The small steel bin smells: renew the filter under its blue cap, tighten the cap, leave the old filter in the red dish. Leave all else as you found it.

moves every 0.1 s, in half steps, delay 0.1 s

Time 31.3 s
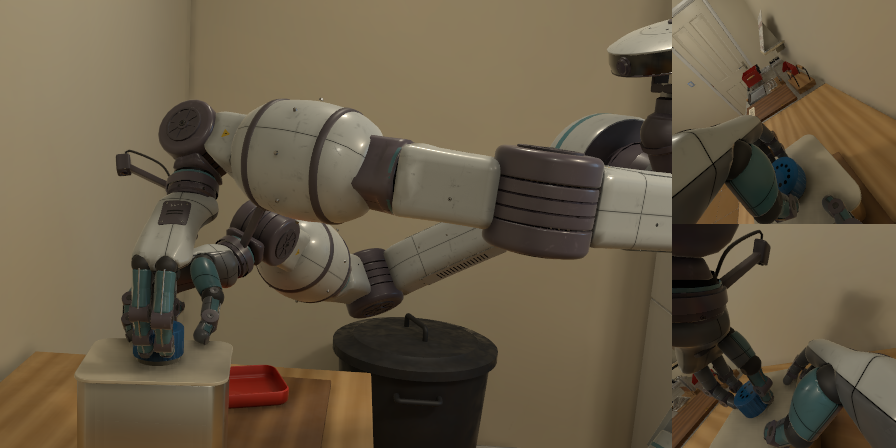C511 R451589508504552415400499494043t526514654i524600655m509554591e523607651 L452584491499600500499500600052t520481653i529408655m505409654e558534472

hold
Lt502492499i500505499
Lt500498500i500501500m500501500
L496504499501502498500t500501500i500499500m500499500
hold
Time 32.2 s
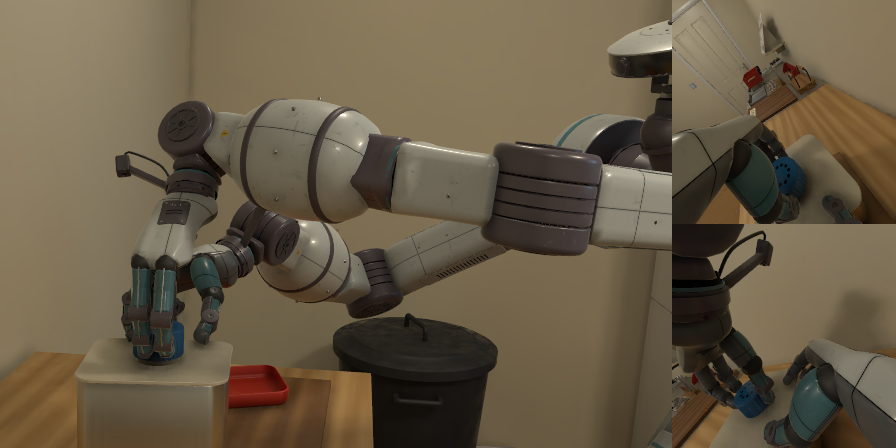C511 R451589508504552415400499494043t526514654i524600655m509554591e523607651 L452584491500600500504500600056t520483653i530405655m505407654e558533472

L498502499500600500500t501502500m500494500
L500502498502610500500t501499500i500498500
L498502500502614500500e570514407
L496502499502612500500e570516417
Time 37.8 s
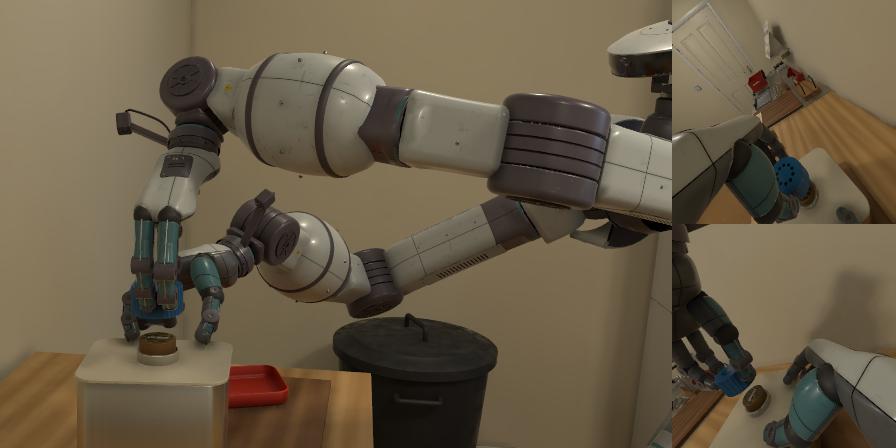C511 R451589508504552415400499494045t526512654i524601655m509554592e523607651 L453569489500600499502501600051t521481653i530408655m506411653e559521474

R497496495t493493499i496510499 L520474456492536510500
R499478494t493493499i496510499 L522476454490538511500
R500470490512500499500t494495499 L522476454490536511500e567482420
R503470489525500500500t499500500i501499500 L524474455492536510500e568478426
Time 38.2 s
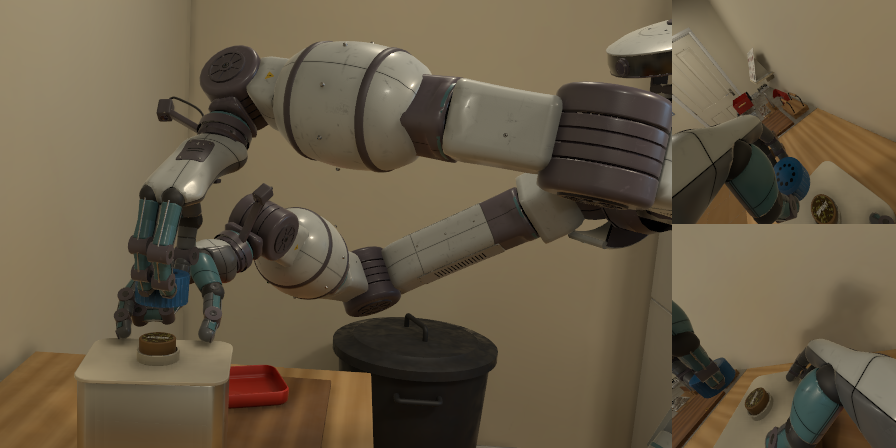C511 R450587507505554416400500494057t519505653i520612654m509554593e522606650 L457564480492599493526509596051t521481653i530408655m506411653e569517458

R505476486533500502500t502502500i501496500 L526472455492538510500e572488425
R504482484537502501500 L525472453492538510500e572506425
R505490480539502501500t502502500i501498500 L525478451492538510500e573518427
R503488481539502501500 L523478451492538510500e577516429
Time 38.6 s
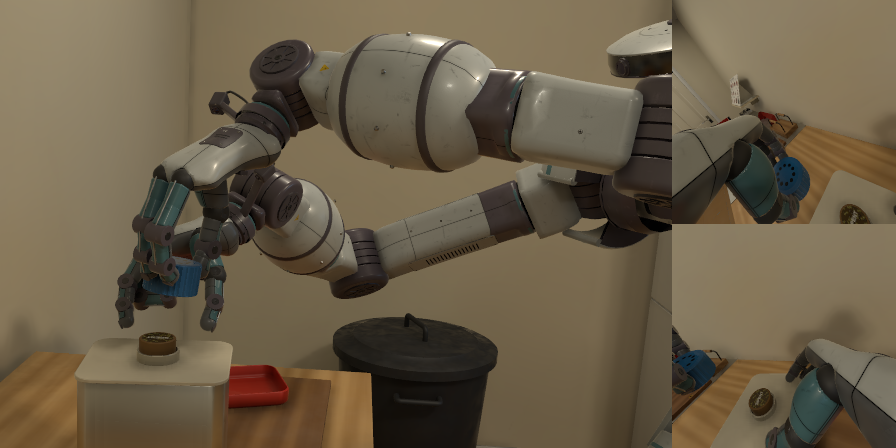C511 R451583505504571430400500495054t520507653i521609654m509554593e515595644 L461558471483598490550517585051t521481653i530408655m506411653e583515443

R503488481540502503500 L523476451493538512500e579510435
R504486483540502503500 L524472455493536512500e580508441
R504490484533500502500 L526474455492534510500e579514445
R503492489527500500500 L522478457492532510500e573514453
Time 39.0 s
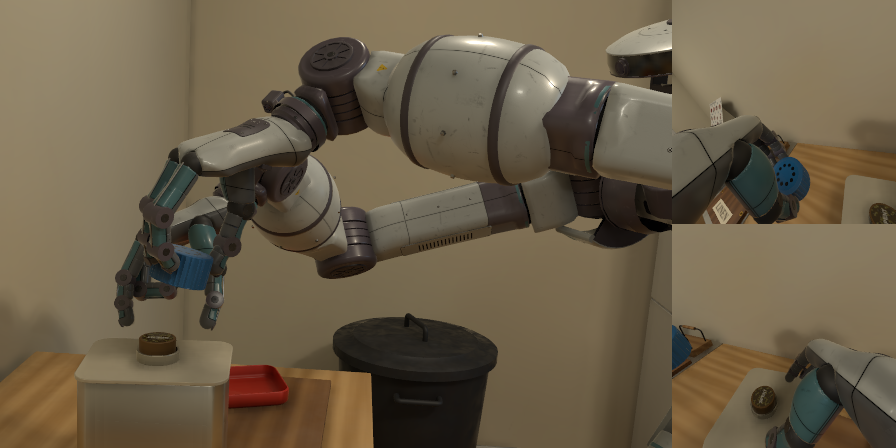C511 R452581502502588452400501497053t521507653i522608654m509554593e509583632 L466552461473596490569527567051t521481653i530408655m506411653e599517430

R500496492518500500500 L515484468494526508500
R499498494513502501500 L509492479497518505500
R500502498 L504498491
R500500500502500500500 L501500496500502502500
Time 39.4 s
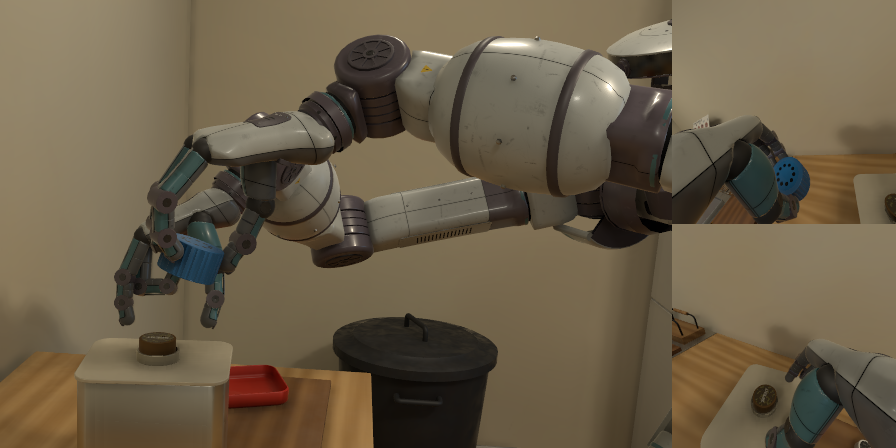C511 R452580501502593463400501497053t521507653i522608654m509554593e507576625 L468549455467594491578533554051t521481653i530408655m506411653e611520422

hold
hold
hold
Lt503489499
hold
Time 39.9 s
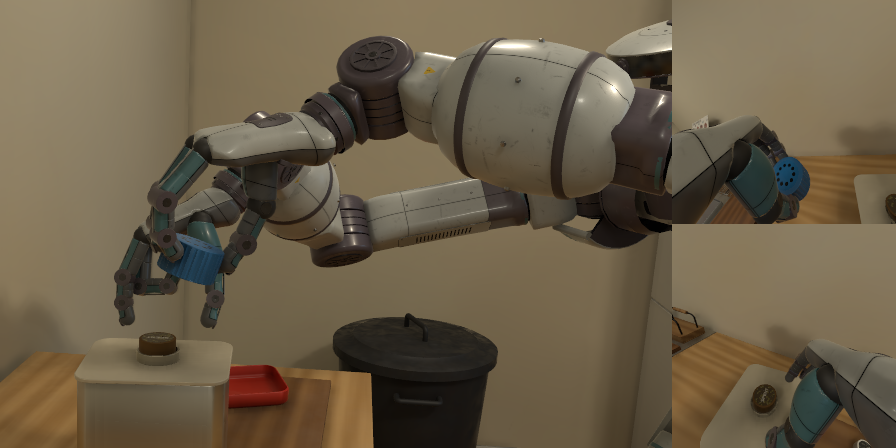C511 R452580501502593463400501497053t521507653i522608654m509554593e506576625 L468549455466594491578533554051t521481653i530408655m506411653e612520422

L500498500
L502498500
hold
hold
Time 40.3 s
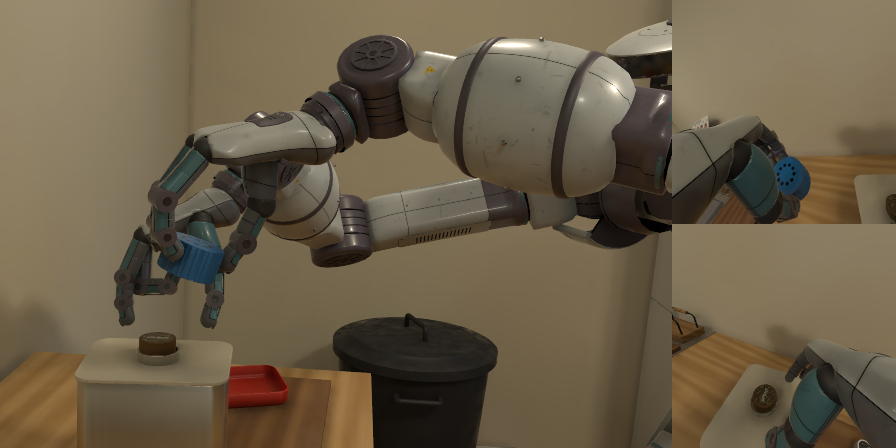C511 R452580501502593463400501497053t521507653i522608654m509554593e506576625 L469549455466594491578533554051t522481653i530408655m506411653e612520422

hold
R497498480t501505500i500495500
R495500462500500502500t501506500i500494500
R495506456t500506500i500494500
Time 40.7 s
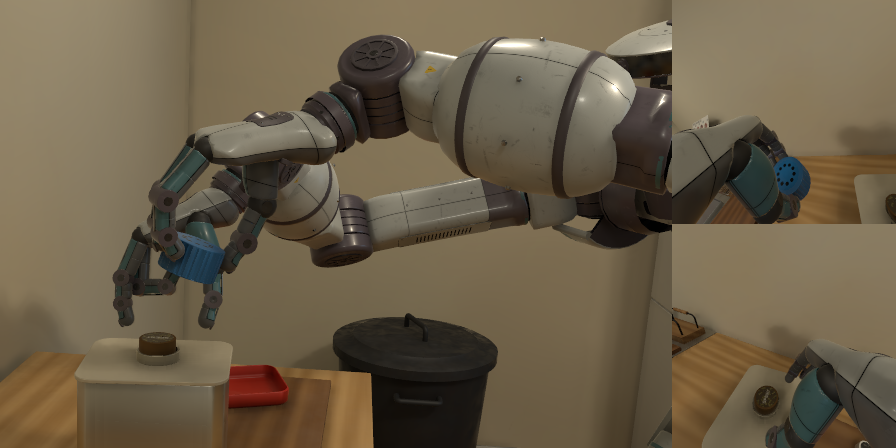C511 R452580499502593463400501497049t522510653i522605654m509554593e506576624 L469549455466594491578533554051t522481653i530408655m506411653e612520422

R495516462t500505500i500494500
R497524478t500505500i500495500
R498524492t500504500i500495500
R499518502498502500500t500504500i500495500
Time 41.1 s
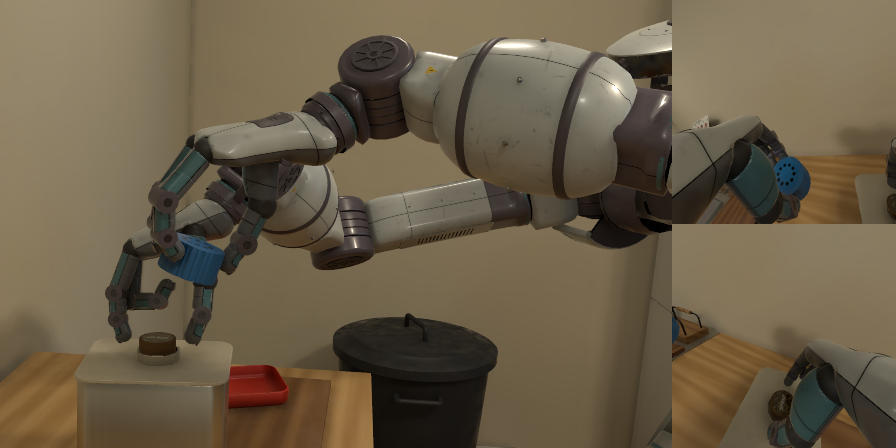C511 R451583492502593463400500497039t522517653i522598654m509554593e506575617 L469549454466594492577533554051t522481653i530408655m506411653e612520422

Rt500504500i500496500
Rt500504500i500496500
R501498498500498502500i500496500
Rt500503500i500496500 Lt501489499
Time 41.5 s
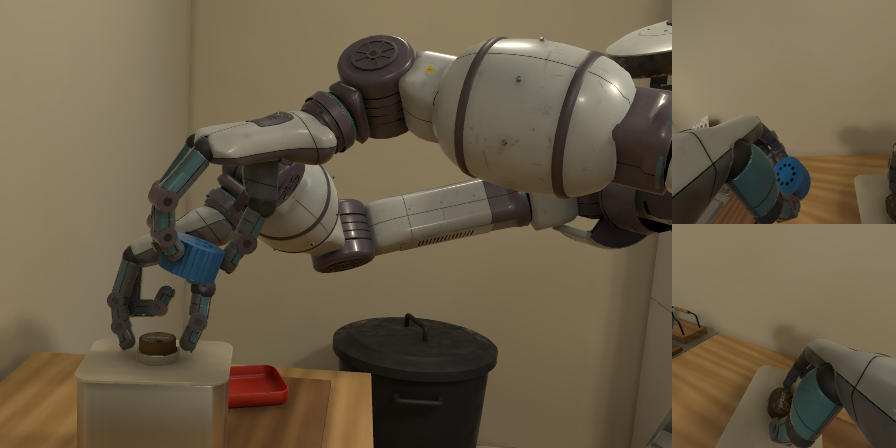C511 R451585493501593463400500498032t522521653i522593654m509554593e507577618 L469549455466594491578533554051t522481653i530408655m506411653e612520422

R500500500500502500500t500503500i501496500
Rt500504500i501496500
R500500500500500500500i500496500
Rt500503500i500496500
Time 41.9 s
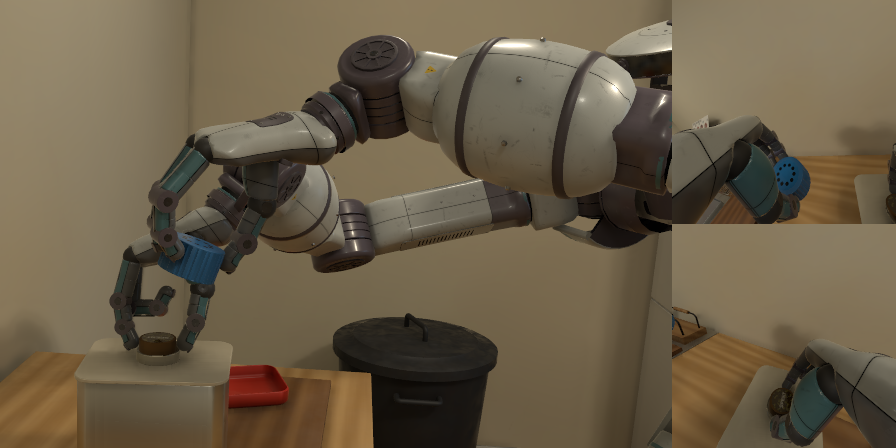C511 R451585492501593463400500498026t522525653i523588654m509554593e507577618 L469549455466594491578533554051t522481653i530408655m506411653e612520422

Rt500499500i500501500
Rt500503500i500497500m500500499
Rt501508499i501493499m500500496
R500496502t501510499i501490498
R500476502m500500496
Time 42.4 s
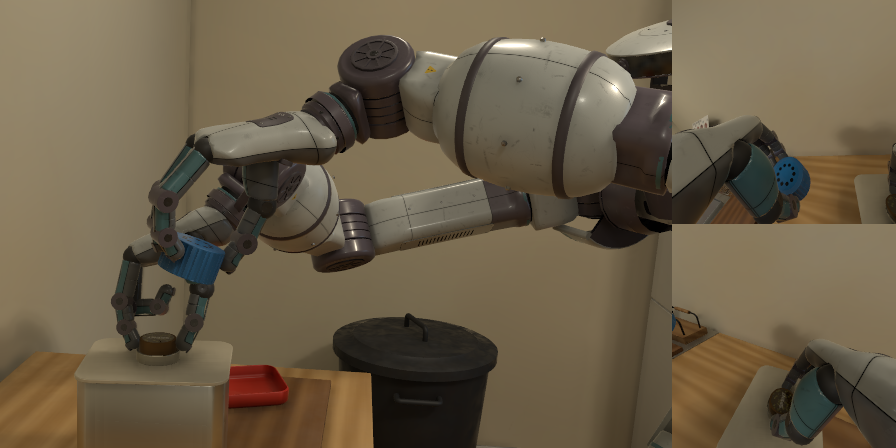C511 R451585492501593463400500498023t522526653i523586655m509554590e507577618 L469549455466594491578533554051t522481653i530408655m506411653e612520422

R501456506t500511498i501490498m500500496
R510454533m500500496
R520470565m500500496e499500554
R525490593m500500496e504516582
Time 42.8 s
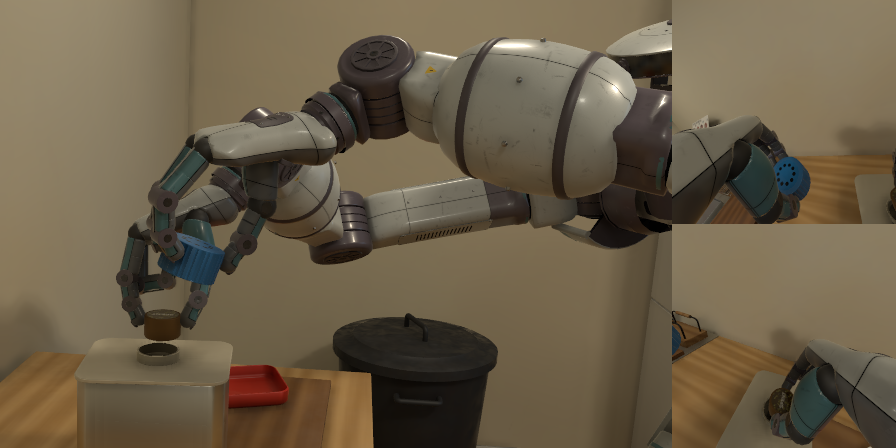C511 R452578497500593463400499498023t521527653i522586655m509554585e506573619 L469549454466594492577533554051t522481653i530408655m506411653e612520422

R528512604e510524599
R528534606m500500496e518532607
R529546600
R530558596
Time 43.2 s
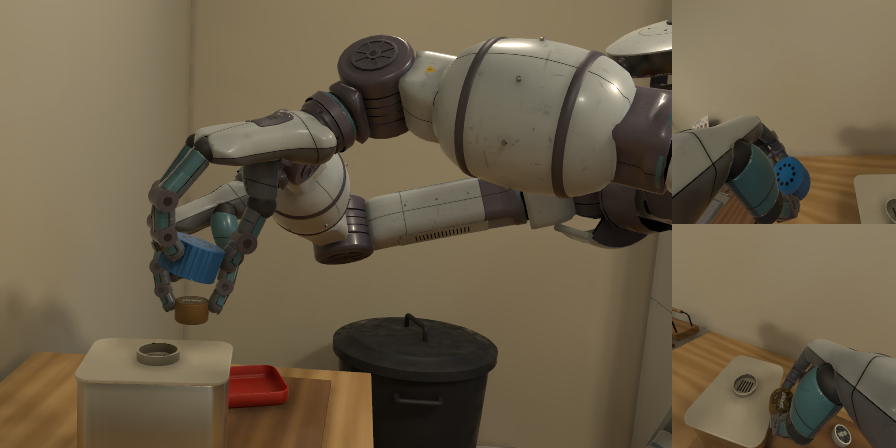C511 R458580517500593462400499498023t521527653i522586655m509554580e508578638 L469549455466594492578533554051t522481653i530408655m506411653e612520422

R527564594t501510499m500501499
R527568592
R524568591
R526568590
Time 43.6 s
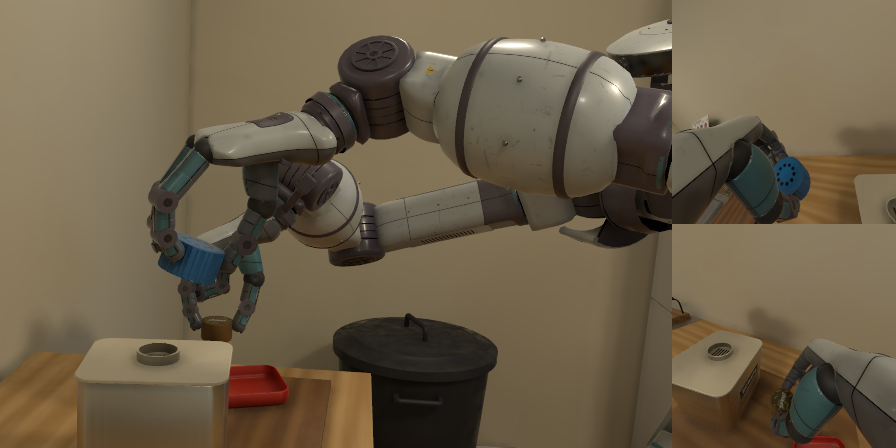C511 R464593536500593463400499498023t521527653i522586655m509555579e515584660 L469549455466594492578533554051t522481653i530408655m506411653e612520422

R526566590
R525564584
R521558577
R517546560
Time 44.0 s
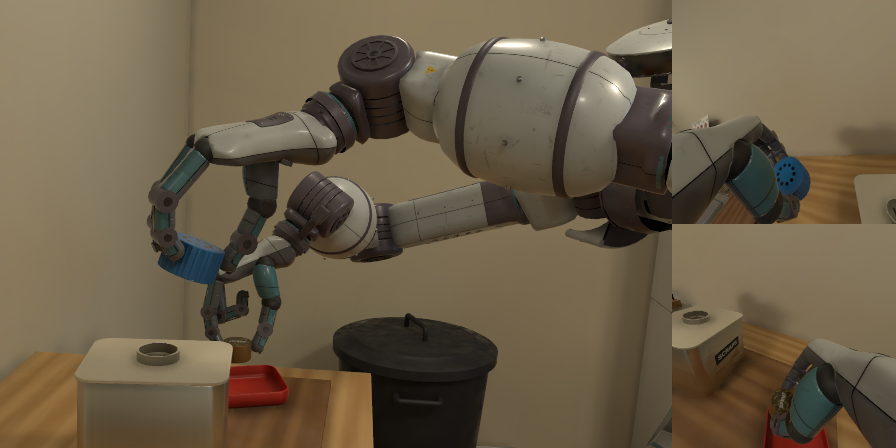C511 R469607554500593463400499498023t521527653i522586655m509555579e526587681 L469549455466594492578533554051t522481653i530408655m506411653e612520422

R512530540
R507516519
hold
R500500498501500498500
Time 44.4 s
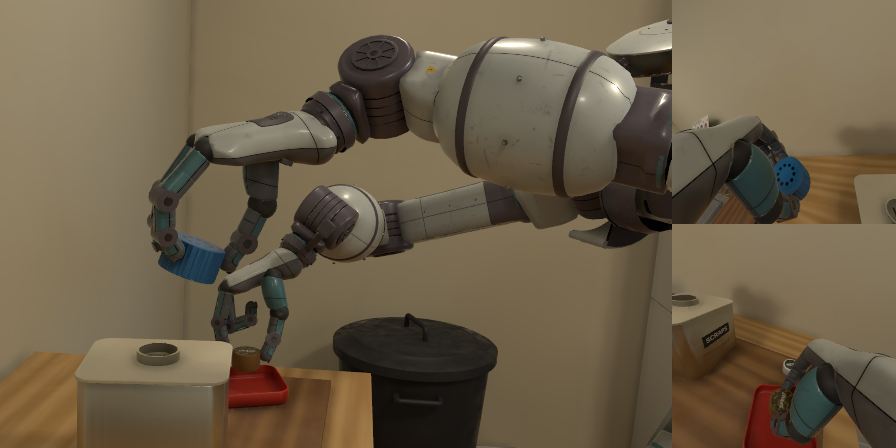C511 R472612562500593463400499498023t521527653i522586655m509555579e532586691 L469549455466594492578533554051t522481653i530408655m506411653e612520422

hold
hold
R500514500
R500528500
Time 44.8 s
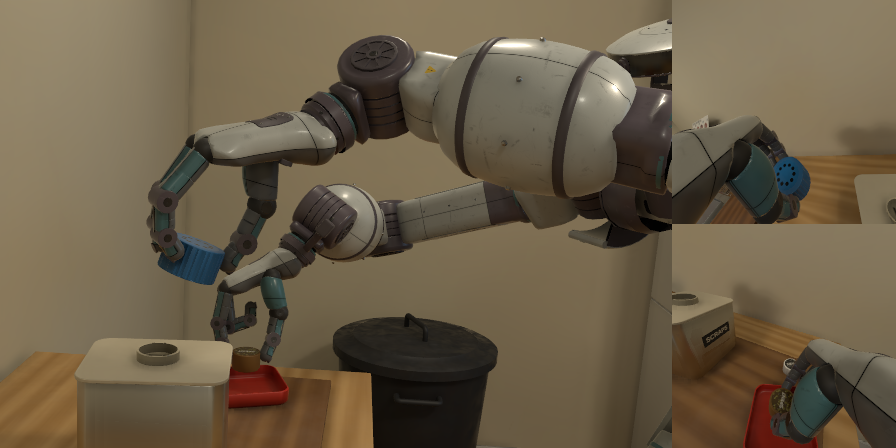C511 R471612561501593463400500498023t521527653i522586655m509555579e532586691 L469549455466594491578533554051t522481653i530408655m506411653e612520422

R500538500498500500500
R500538500
R500534502
R500528500
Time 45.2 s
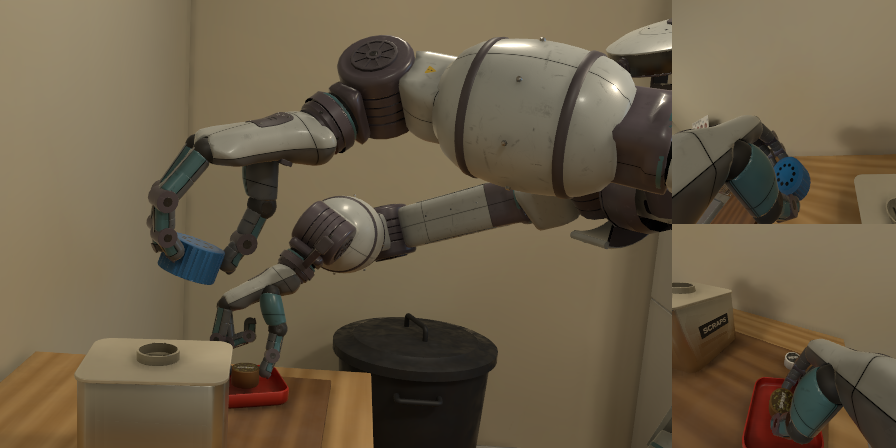C511 R471620561501593462400500498023t521527653i522586655m509555579e533588692 L469549455466594492578533554051t522481653i530408655m506411653e612520422

R500516500
R500506500
hold
hold
Rt501505499i501495499
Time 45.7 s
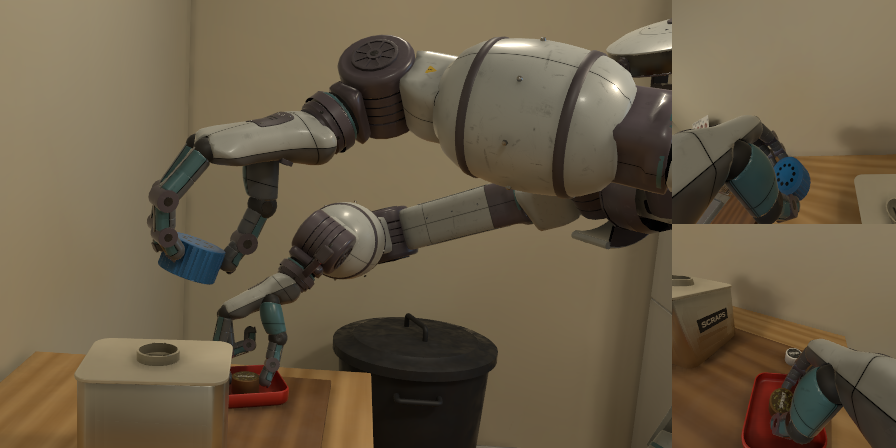C511 R471623561501593462400500498023t521527653i522586655m509555579e534590692 L469549455466594491578533554051t522481653i530408655m506411653e612520422

Rt499500500i500499500
Rt500499500i500501500
R500500500500498500500
Rt500499500i500501500
R500496500t500499500i500501500
R500478500t500495500i499505500m500500501
R496456501t500492500i499509500m500499506
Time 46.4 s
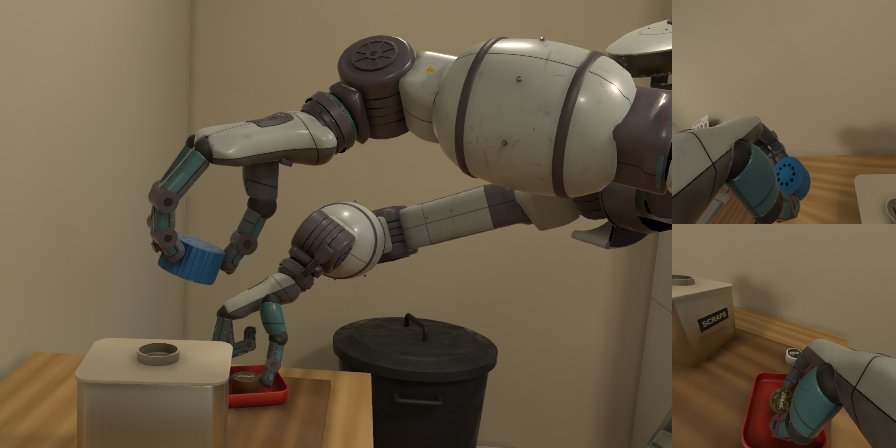C511 R472623562501593462400500497026t521525653i522588655m509555579e534589692 L469549455466594491578533554051t522481653i530408655m506411653e612520422

R479446505498502500500t500492500i499509500m500500507
R457454511t500496500i500506500m500500507
R426478516498500500500m500500507
R404500521496500501500m500499506
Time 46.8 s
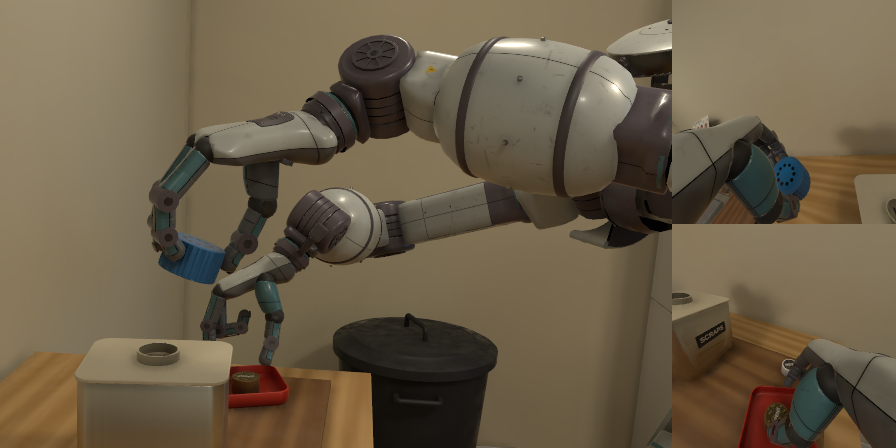C511 R467613563501592462400500498039t521517653i521598655m509555586e532586692 L469549455466594491577533554051t522481653i530408655m506411653e612520422

R401514524496500499500m500500504
R411512522496500499500
R434508516496500501500m500500501 Lt500489499
R459506510
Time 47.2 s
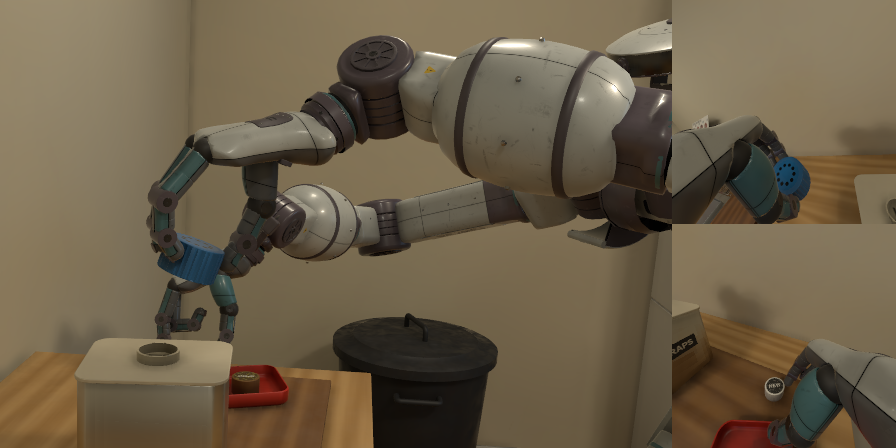C511 R448614567502591459400501497039t521517653i522599655m509554592e530585690 L469549455466594491578533554051t522481653i530408655m506411653e612520422

R479504505
R488502503
hold
hold
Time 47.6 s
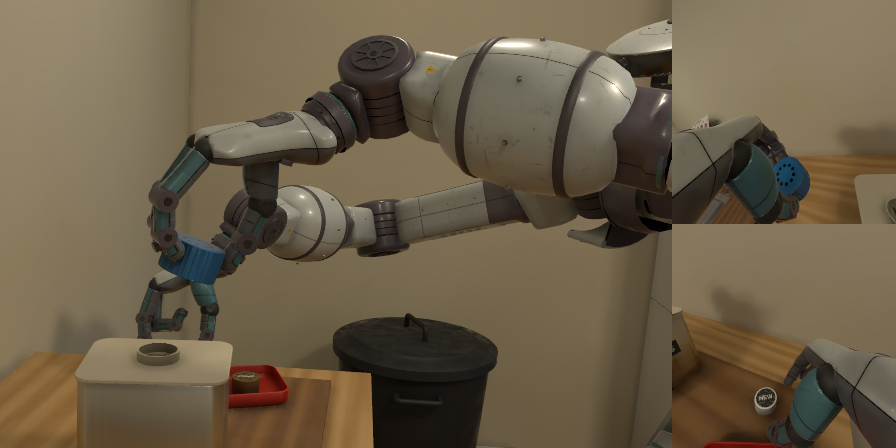C511 R442615569501591459400500497039t521517653i522599655m509554593e530586688 L469549455466594491578533554050t520481653i530408655m506411653e612520422

hold
R493508481t500502500i500498500
R487516462t500505500i500495500
R484526452
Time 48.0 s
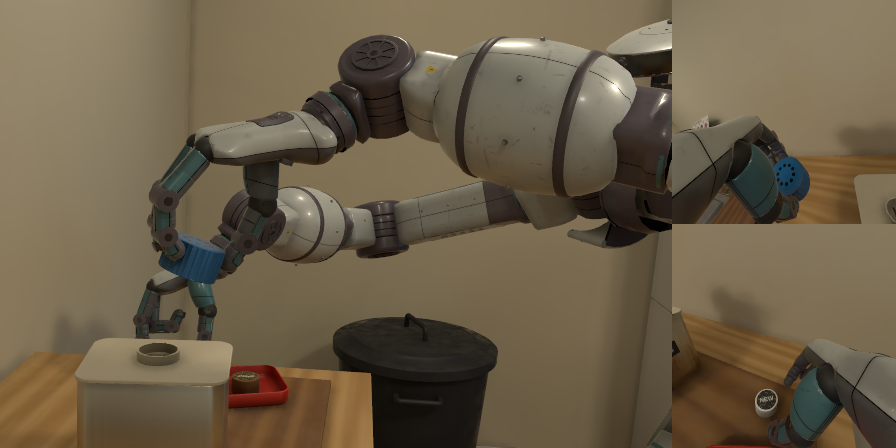C511 R441616566501591458400500497038t521518653i522598655m509554593e529586687 L469549455466594491577533554050t520481653i530408655m506411653e612520422

R486530460t500505500i500495500
R492532477t500504500i500495500 Lt503489499
R498528490t500504500i500495500
R500518500t500504500i501495500
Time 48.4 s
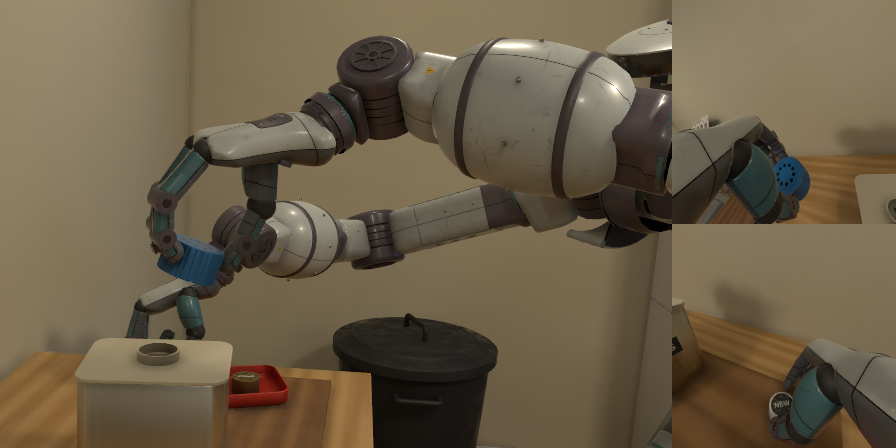C511 R439622559501591459400500497029t521523653i522591655m509554593e526590680 L469549454466594492578533554051t521481653i530408655m506411653e612520422

R500508502500502500500t500504500i501495500
Rt500505500i500495500
R500500500t500501500i500498500
Rt500505499i500495499m500500499
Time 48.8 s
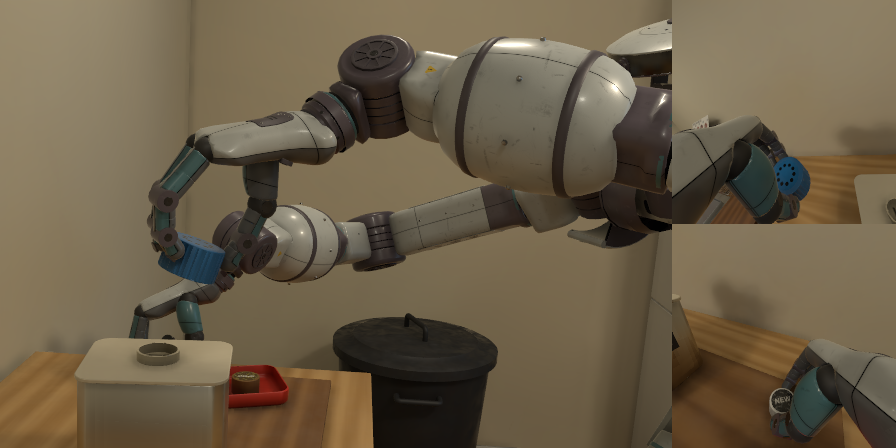C511 R439624560501591459400500498024t521526654i522587655m509554593e527591680 L469549455466594491578533554051t521481653i530408655m506411653e612520422

Rt501509498i501491498m500499496
R500498500t501511498i502490498
R500478500t501512498i502488498m500500496
R500454500m500500496
R501436496m500500496
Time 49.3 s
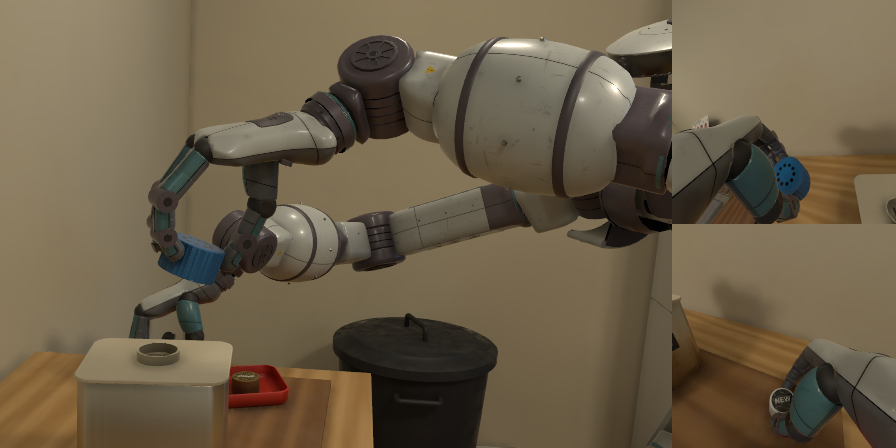C511 R439622560501591459400500498022t521527653i523586655m509554588e527591680 L469549455466594491578533554051t521481653i530408655m506411653e612520422

R503430489m500500496
R508428465
R512428439m500500496
R515432418
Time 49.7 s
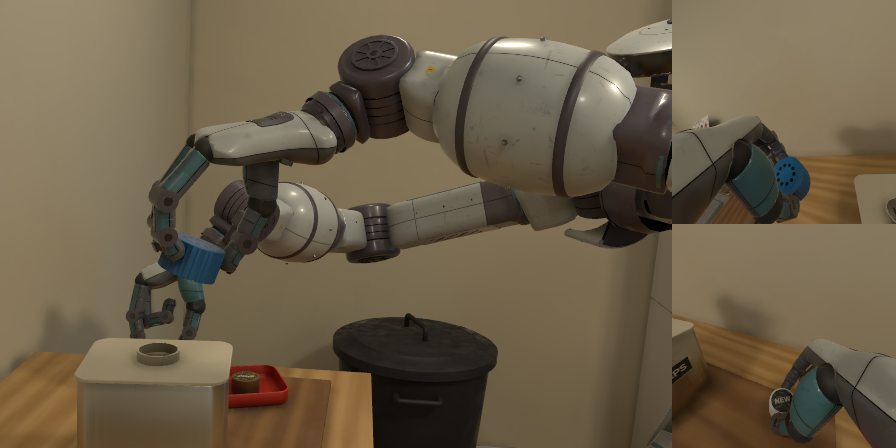C511 R439608557501591458400500498022t521527653i523586655m509554583e523586677 L469549455466594491578533554051t521481653i530408655m506411653e612520422

R516434414
R517434411m500501498
R517434411
R519436409
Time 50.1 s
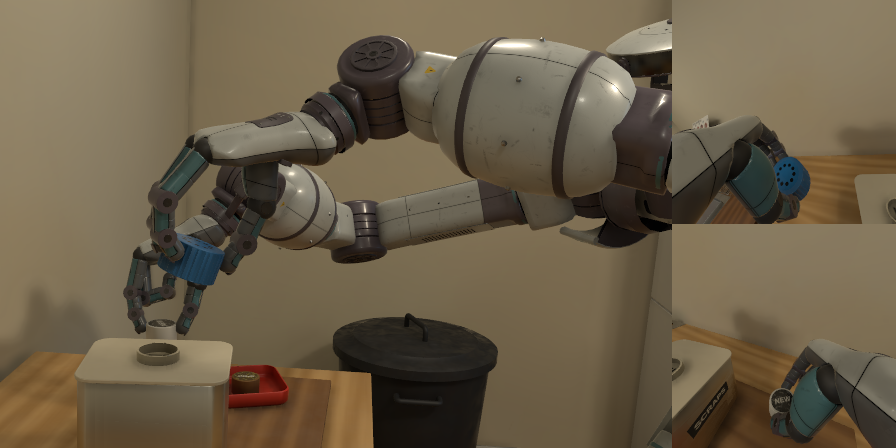C511 R443595539501591459400500498022t521527653i523586655m509554580e515583662 L469549454466594491578533554051t521481653i530408655m506411653e612520422

R518440407
R519448403e475482407
R519456401e480486404
R522468396500498502500
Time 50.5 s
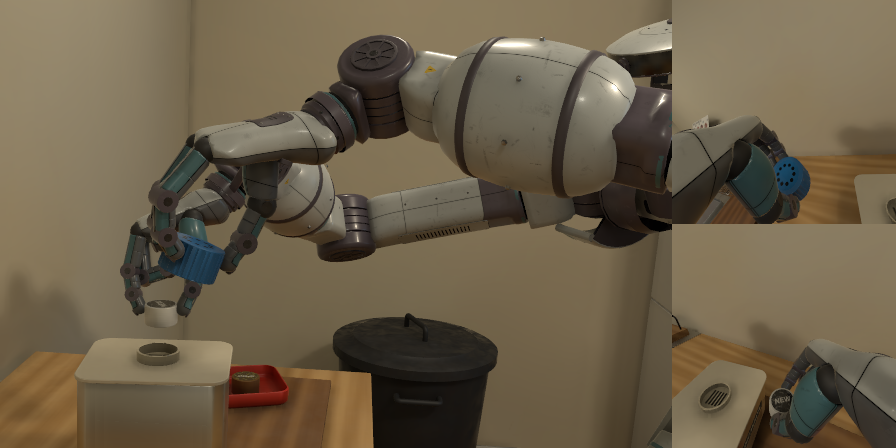C511 R446582520501591459400500498022t521527653i523586655m509555579e509578644 L469549455466594491578533554051t521481653i530408655m506411653e612520422

R520478396
R519488409
R515496428
R510506456
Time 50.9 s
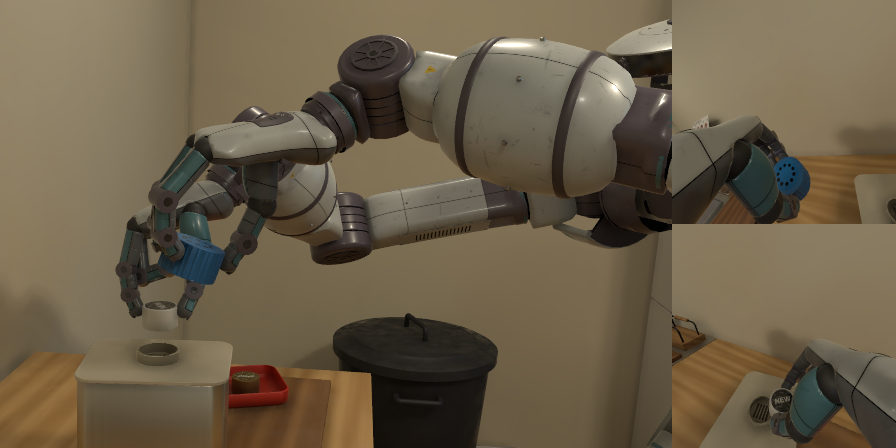C511 R450577499501591459400500497022t521527653i523586655m509555579e506575625 L469549454466594491578533554051t521481653i530408655m506411653e612520422

R503516479
R499516496
R500512500498500500500
hold
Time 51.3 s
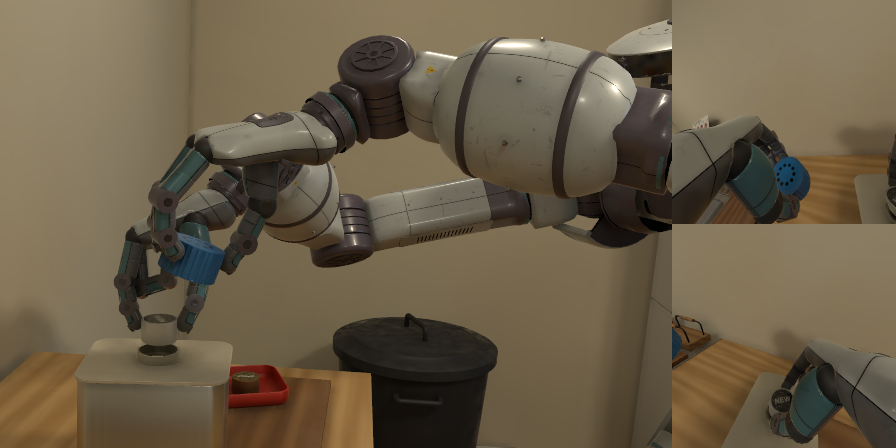C511 R451579493501591459400500497022t521527653i523586655m509555579e506575619 L469549455466594491578533554051t521481653i530408655m506411653e612520422

hold
hold
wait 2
R500502500
R500506498
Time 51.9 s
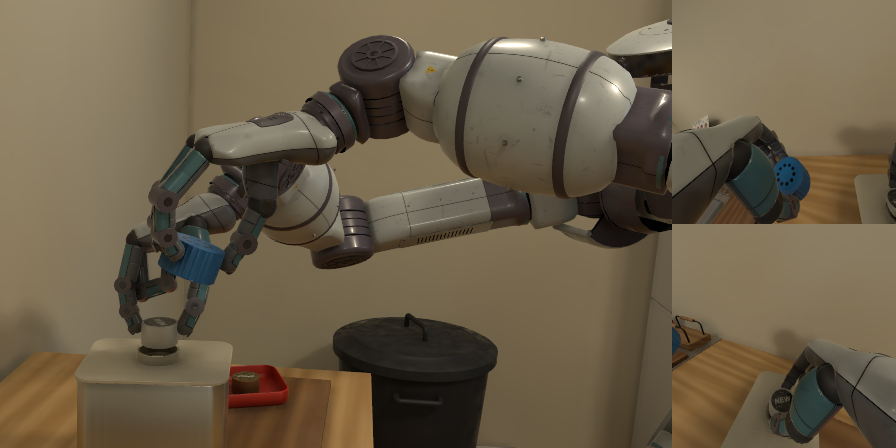C511 R451580493501591458400499497022t521527653i523586655m509555579e506576620 L469549455466594491578533554051t521481653i530408655m506411653e612520422

R500510498
R500510498
R500510500
R500510500
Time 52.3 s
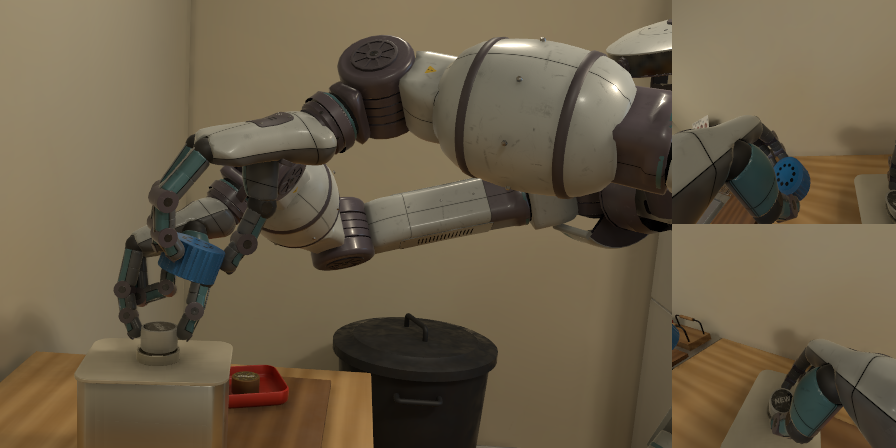C511 R451582493501591458400499497022t521527653i523586655m509555579e507576620 L469549455466594491578533554051t521481653i530408655m506411653e612520422

R500510500
R498510500
R498510500
R500510500
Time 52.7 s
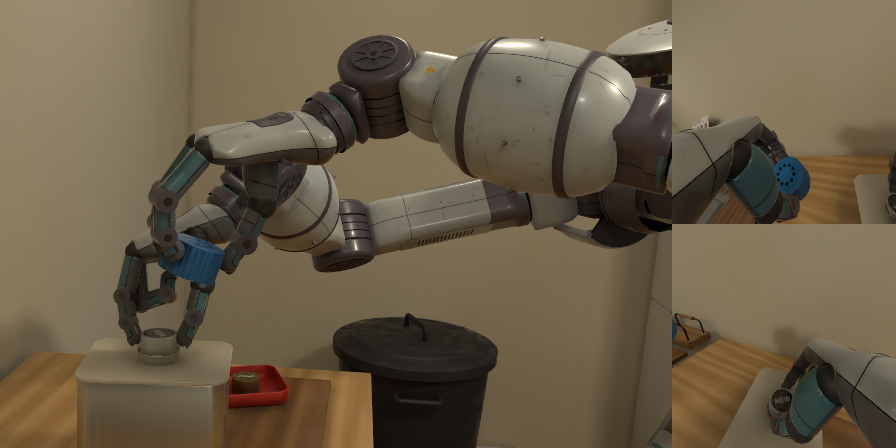C511 R451584493501591458400499497022t521527653i523586655m509555579e507577620 L469549455466594491578533554051t521481653i530408655m506411653e612520422

hold
hold
hold
Rt502509498i501492498m500501500
R500502500500502498500t500503500i500497500
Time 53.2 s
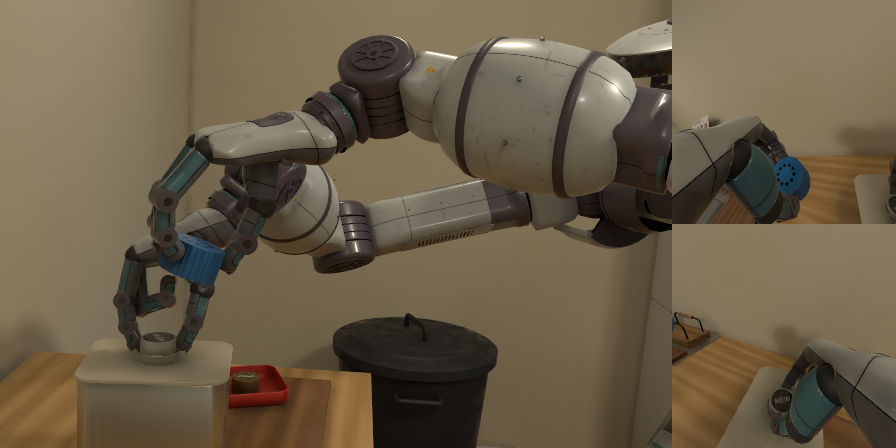C511 R451585493501591458400499497022t521527653i523586655m509555579e507578620 L469549455466594491578533554051t521481653i530408655m506411653e612520422

R500502500500500500500t500499500i500501500m500499500
Rm500499500
Rt500499500
R500496500t500499500i500501500
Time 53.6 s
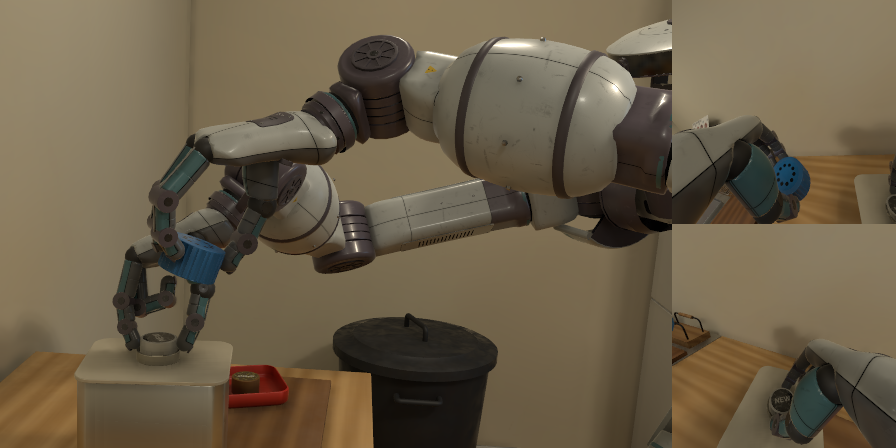C511 R451585493501591458400499497025t522526653i523587655m509555579e507578621 L469549455466594491578533554051t521481653i530408655m506411653e612520422

R500478500t500497500i500503500
R499458504498500499500t500493500i499508500m500500504e497488495 L499500502
R499462515487500499500t500491500i499510500m500500507 L497506511501492498500
R500480525477498499500t500490500i499510500m500500507 L491512521505484495500
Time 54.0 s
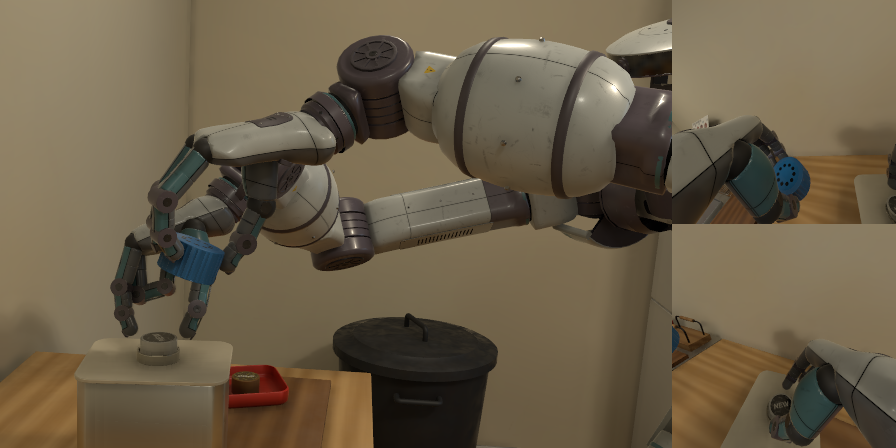C511 R451580493501590457400500497032t521521653i522593655m509554581e507576620 L469549455466594491577533554051t521481653i530408655m506411653e612520422

R497498538467498498500t500490500i499510500m500500508 L482520535506476492500
R494506543460498497500i500508500m499500507 L476526545508468490500
R496512544458498498500 L475530549508464490500e424486552
R498512542458498498500t500499500m500500502 L477528547508464490500e423488556
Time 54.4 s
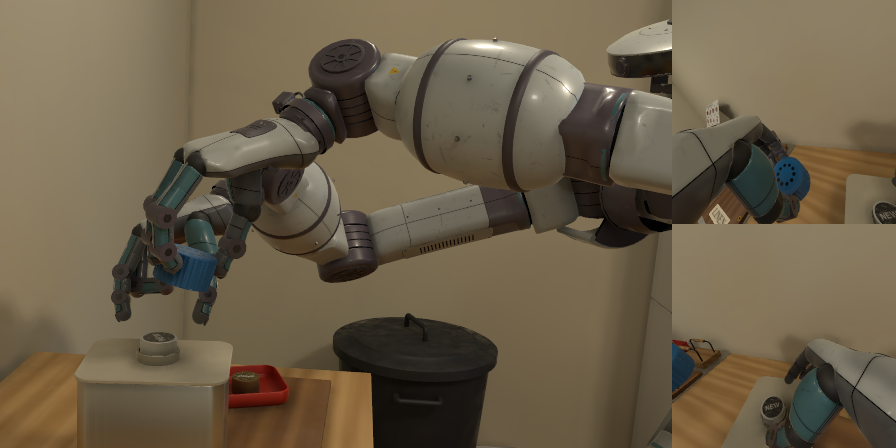C511 R451578500502578437400500496049t521510654i521605655m508554591e510585632 L465554462473596491567525569051t521481653i530408655m506412653e602519427

R499512539460498497500 L478528545508464490500e428492557
R498516533460498497500 L478528543510464489500e425498562
R498528527469498499500 L478528545510464489500e426498566
R497546523479498499500 L478530545507464488500
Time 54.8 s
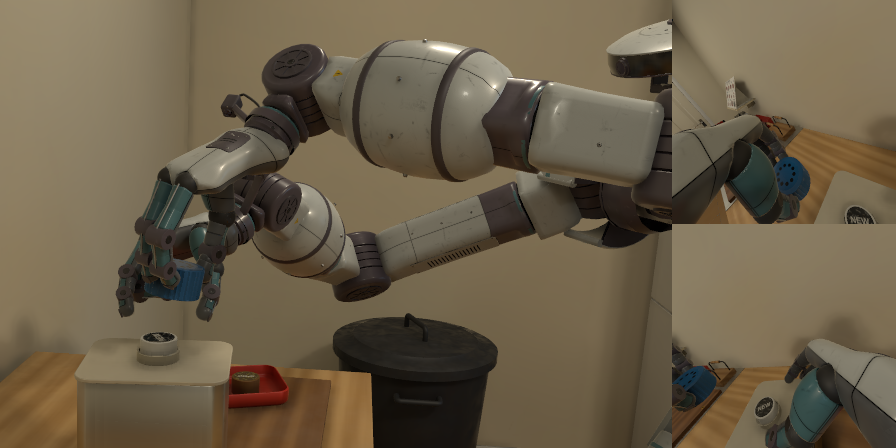C511 R450580506504558419400499495050t521509653i522606655m509554592e517597646 L461559471482598492549516586051t521481653i530408655m506412653e587517439

R499542513 L476528545508466490500
R501538504496500499500 L478530545508466490500
R501528498 L478528543508464490500
R501522498 L479530542508464490500
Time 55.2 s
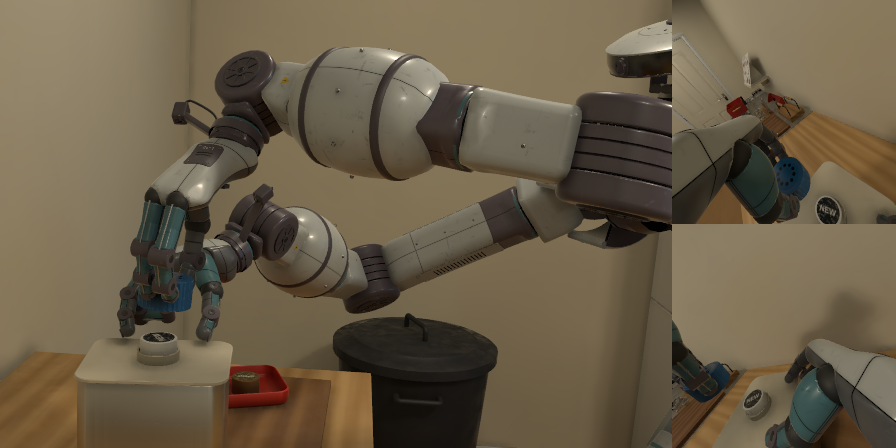C511 R450588508504552415400499494050t522509654i522606655m509554592e522604652 L457565481491599495526508596051t521481653i530408655m506412653e573519453

R500516500 L477528541508466490500
R500514498t497503500i499499500 L479528538508468490500e452510574
Rt497507500i499495500m500500497 L484528529506476492500e463498560
Rt497511499i499491499m500499496 L488526519503484495500e479492540
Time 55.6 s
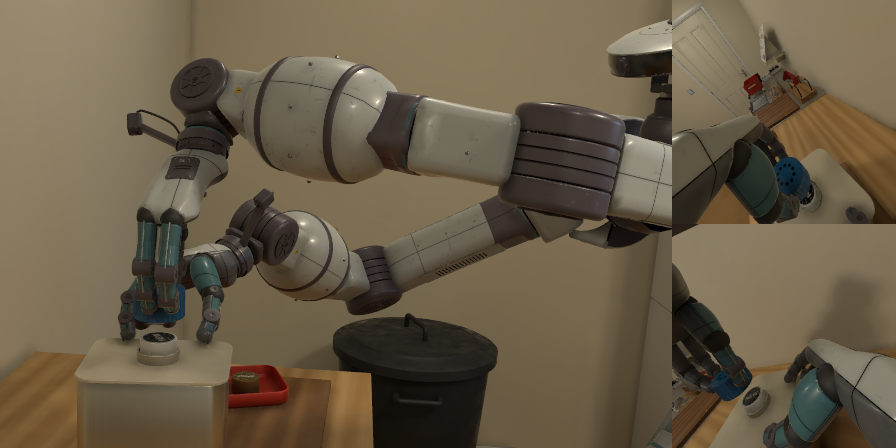C511 R451589509505552415400499494050t525510654i523606655m509554592e523605652 L454571489499600500503500600051t522481653i530408655m506412653e561523468

Rm500500496 L494528508e490500519
Rt496506499i499492499m500500496 L496530501e495508505
Rt496501500i499496500m500500496 L498522499
Rt496498500i498499500m500500496
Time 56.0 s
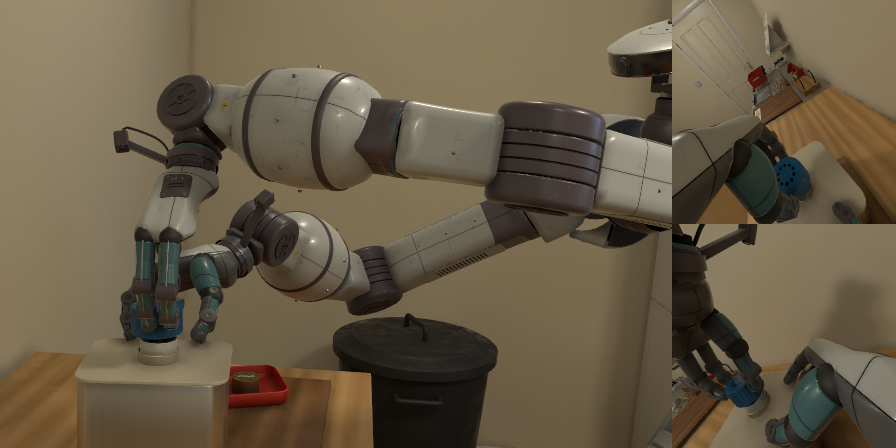C511 R451589509504552414400498494040t525517653i523601655m509554587e523606652 L453577491501600500498500600051t522481653i530408655m506412653e558523474

Rt496497500i498501500m500500496
Rt496496500m500501499
Rt496495500i498503500m500501501 L498502500
Ri499503500m500500503 L498512499
Rm500500504 L496524499
